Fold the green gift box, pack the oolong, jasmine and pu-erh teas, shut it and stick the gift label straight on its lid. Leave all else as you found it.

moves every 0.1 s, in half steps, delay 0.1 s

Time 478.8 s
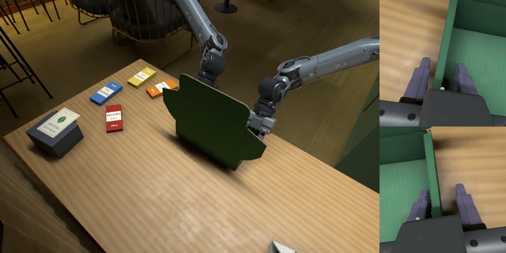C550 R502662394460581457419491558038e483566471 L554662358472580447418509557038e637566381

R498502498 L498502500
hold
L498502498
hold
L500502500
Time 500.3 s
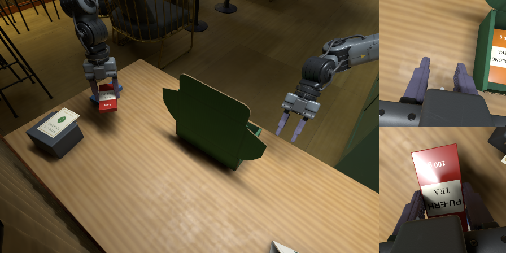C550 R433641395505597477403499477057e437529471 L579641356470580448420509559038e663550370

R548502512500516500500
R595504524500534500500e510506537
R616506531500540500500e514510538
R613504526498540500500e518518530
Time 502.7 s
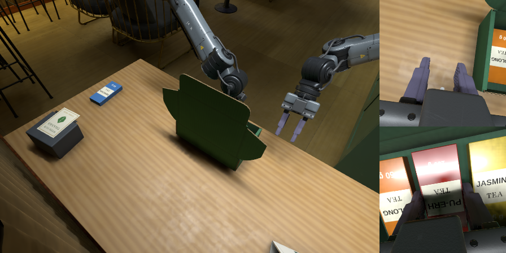C550 R529666375485597481420499560057e487565444 L579641356470580448420509559038e663550370

R500510502
hold
hold
R500504502500500500510 L484472478493526484540
R500498502500500500505 L466444456486552470540
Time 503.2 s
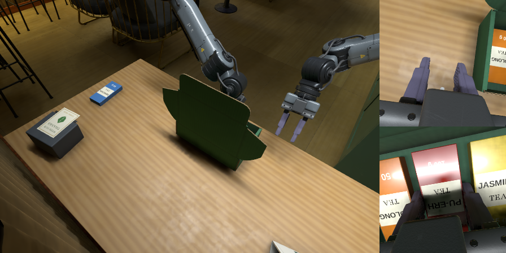C550 R529667375485597481421499561057e487565443 L578640356470580448422511561038e663549368

R500466502 L461434445485560466540
R502426500 L461436451485562466540
R505402507 L461436451484562468538
R504394517500498500500 L462436449484560468500
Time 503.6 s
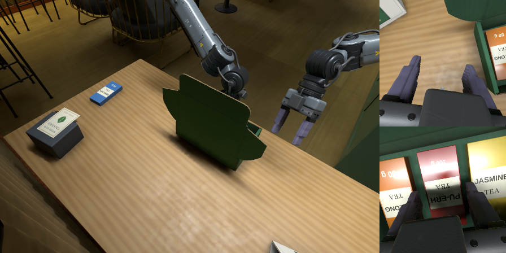C550 R529653376485597481421500561062e483565449 L568624343468582453469538587085e663541354

R479412541498484508500 L463440453484558468500e495458440
R450438563499470514500 L465444456486554470500
R440452569499466516500e412458530 L468448460487548473500e500476473
R447460564499468516497e415452517 L473454466489544475500e498500498
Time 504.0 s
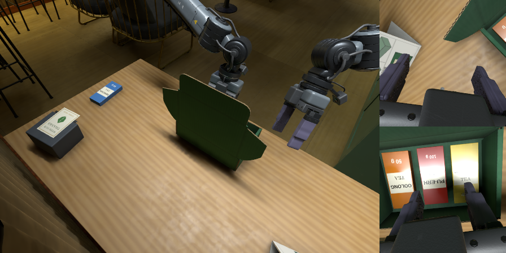C550 R523639385482596477413495548062e469560458 L561612333468584457512549586094e662534344

R451462559499470514476e420448510 L474458470490542478500e491522514
R457466548502472511500 L474468478494532480500e478548528
R465474531502476509500 L471480492499522485500e458570542
R470478524505476507500 L470484496503516486500e437590554
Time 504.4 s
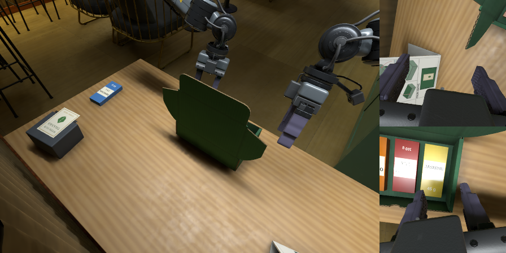C550 R513631396479594472405486528038e454550460 L555604328470586460542550576094e657543349

R469478522505476507500 L470484496503514486500e412598569
R469478520505478505500 L468484497503512488500e389600589
R477484511505482503500 L467490503502508492500e378594619
R485490505505484503500 L477502511503502495500e382574640
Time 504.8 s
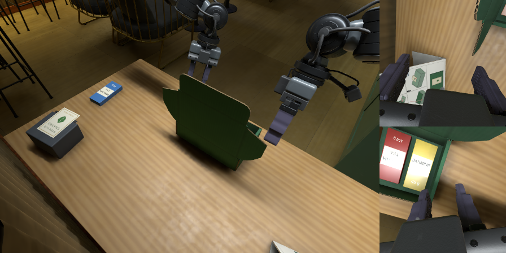C550 R506626401479594472402482511038e449545465 L548600326473589464553545572094e635564369

R487492501503486503500 L485508515505500495500e398546621
R488490499503488503500 L481504512505500495500e418522589
R486488499505488503500 L478500510505500495500e434508560
R485490501506486501500 L479502512505500495500e448504540
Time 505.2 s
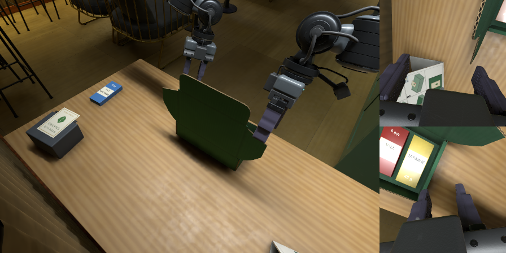C550 R503623401480594473402479499038e451546470 L544601329476592468555540573094e616570390

R485490501504486501500 L479500512503500497500
R484490501503486503500 L477500511503500497500
R486490499505486503500 L478500510505498497500e468500518
R480486500507480504500 L470504516507500495500e473500511
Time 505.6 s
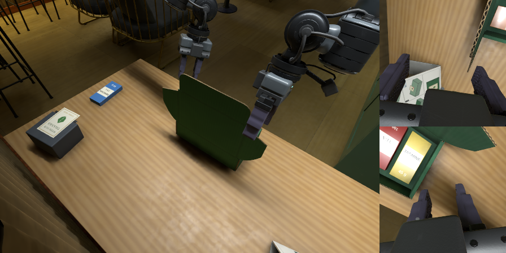C550 R500621401482595474403478488038e452547473 L539601332479593471556536575094e608571395

R467476501511466504500 L450512534510500492500e483500494
R449466501515454507500 L430520548510500492500e475498482
R454472494517456506500e473480453 L437524544510500492500e467498483
R466486485518466502500e453460424 L453522531510500492500
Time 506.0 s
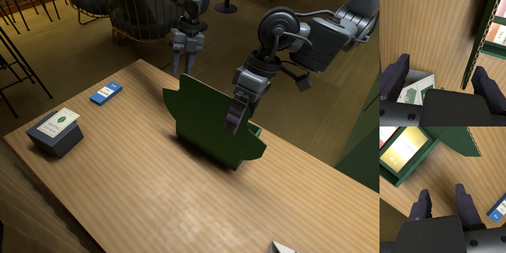C550 R492615401485596478412477459038e450546470 L527604340484596478558527577094e602570393

R474494478516474499500e453452422 L464522523510500492500
R478494479516476499500e461456432 L464524525511500494500
R478494477519474498500e470456432 L464524525509500494500
R475500454526466493500e475448407 L475530513507500495500
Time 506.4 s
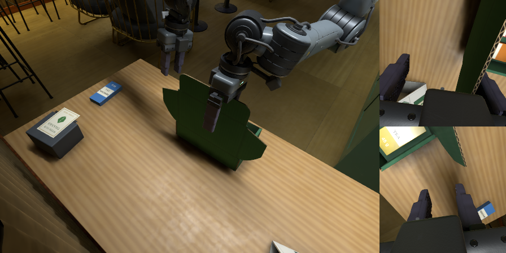C550 R486613396490599489424485437038e442535454 L518610346491599486559516579094e595569390

R470504432535458489500e488438375 L488536497505500497500
R476500442528468492500e499452400 L497526493497500503500
R489498475513486497500e503480458 L501510496488500510500
Re502498492 L510502512481500514500
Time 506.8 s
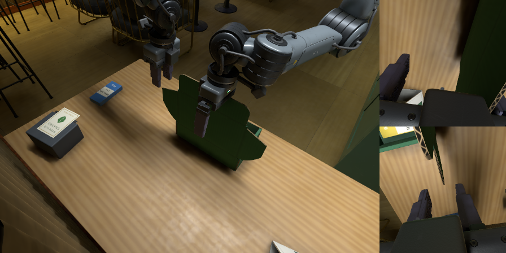C550 R481614385495600506439502420038e441526435 L516615345490598485559518579094e599569381

L515498524473500519500
L529510537480502516500
L539528547
L543546548500500498500
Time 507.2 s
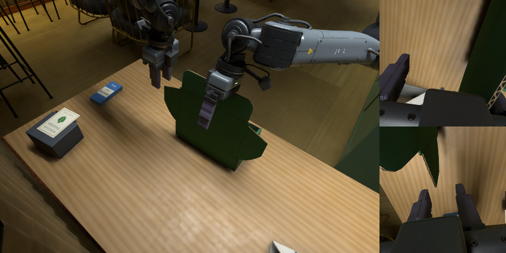C550 R481614386495600507440502420038e441526435 L520615351479594472556535575094e617566364

L540564543505500495500
L527566528503502497500
L514560513
L500550502493502505500
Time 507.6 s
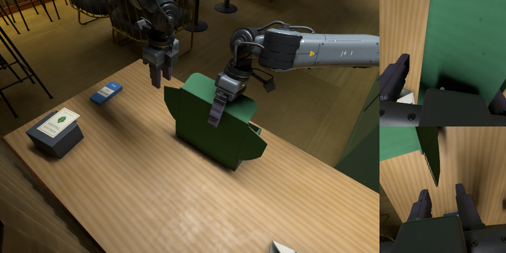C550 R481614386495600507440503420038e441526435 L527627360482595476557530577094e620562355

L490538490483500511500e478452413
L486526481476500517500e467446415
R500500500 L486514479473500521500e449444422
L486504479473500519500e439452440
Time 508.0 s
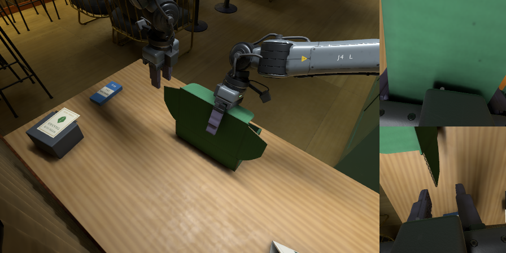C550 R481614386495600507440502420038e441526435 L524634358473589463553546571094e612551337

L496496491491500506500e488488487
L506488509512502492500e548528535
L512484521522502484500
L512480519522500482500
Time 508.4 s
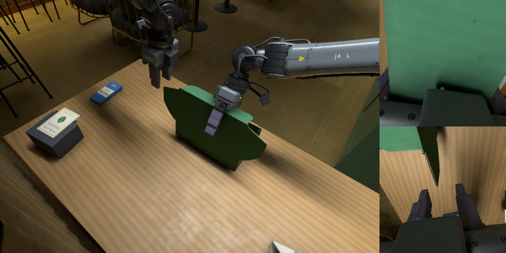C550 R481614386495600507440503420038e441526435 L524632357472588462553547571094e618554342

L514476513522500484500
L519466496519500488500
L525456477515500489500
L527450469513500488500
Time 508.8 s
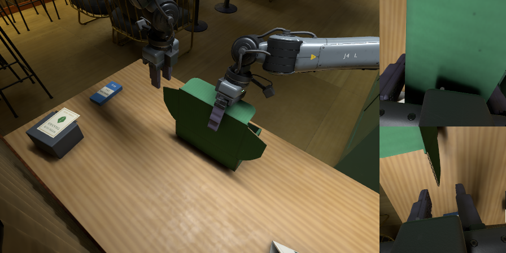C550 R481614386495600507440503420038e441526435 L528625358481595476557530577094e626566367

L543458462510500490500
L574474448510500492500e499514627
R505508497 L601488440508500491500e495502620
R509526496e503498488 L609500448510498490500e473498609
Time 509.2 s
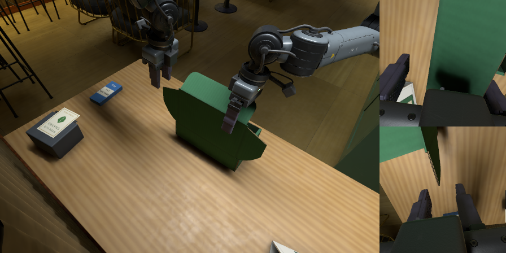C550 R481614386495600507440502420038e441527435 L540618347488598485559519578094e623570397

R509540494e505494478 L579512454514498483466e441500563
R510542490e507494475 L519526451516498471500e416506480
R508532491e506496481 L479524455514500472500
R504514493 L481510475507500485500
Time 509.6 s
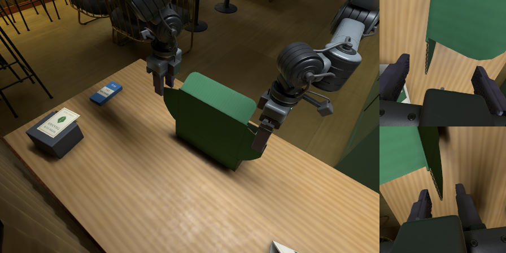C550 R484623385495600507440503420038e442526430 L551622337503600496560501580094e608570398

L497502497
hold
hold
L498500500
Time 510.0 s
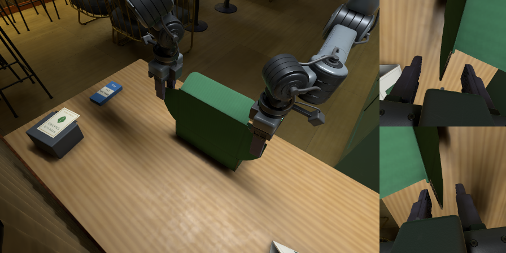C550 R484623384495600507440503420038e443526430 L550622335507600498560497580060e606570397

hold
hold
hold
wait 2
R501506504498502500484 L500510500498502500462
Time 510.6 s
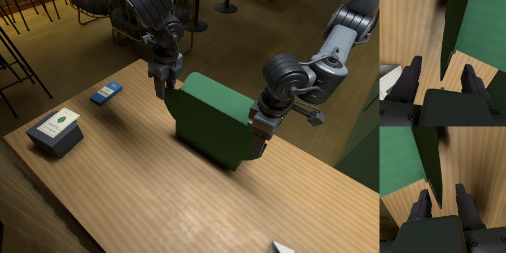C550 R484623384495600507440502420038e443526430 L550622335507600498560497580060e606570397

R503510507498502502462 L502518500498502502460
R503508507 L502514500498502502460
hold
L498500500500500500500
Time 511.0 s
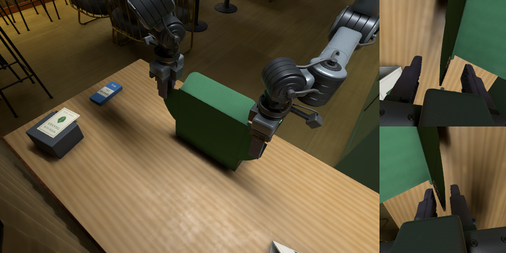C550 R484625385495600506439501421009e443527431 L550625335506600496561499579049e610571395

L500498500502500500460
L500500500500500500466
L500500500
hold
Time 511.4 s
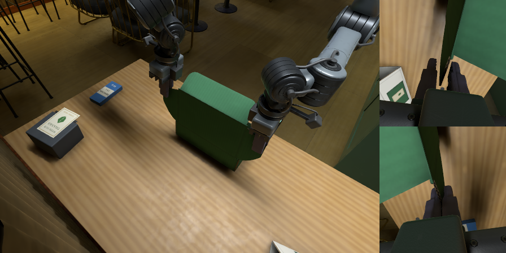C550 R484625385495600506439501421006e443527431 L550625335506600496561499579016e609571395

hold
hold
R502500502498504500500 L502500502500496500500
R512500513493524505500 L509502514495476505500
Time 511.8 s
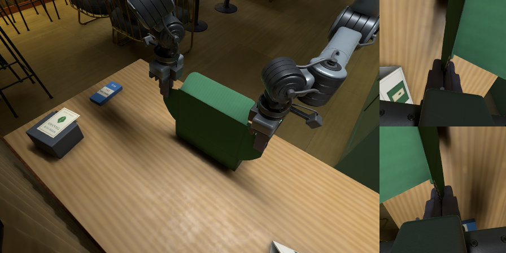C550 R484625385495600505438501421006e442527431 L550625335506600496560499580006e610571395

R522502523488546508500 L516502528492454510500
R533506529481562502500 L522504540492438517500
R537506526476572497500 L517506543495428523500
R539508521467574493500 L512508541499426535500
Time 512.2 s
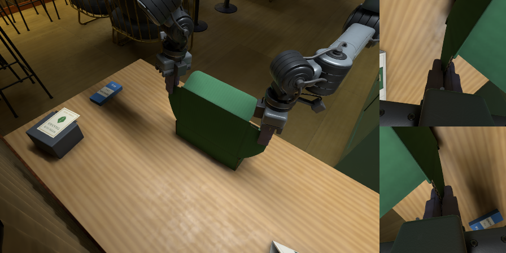C550 R490626391492600495411491456006e442532439 L554625343497600491519509598006e626569400

R538508514459570489500 L504508538499430541500
R530506511461556492500 L500506531498442538500
R522504503468544497500 L498504520495458532500
R519502498470538498500e494496538 L495502513496462530500e575468475
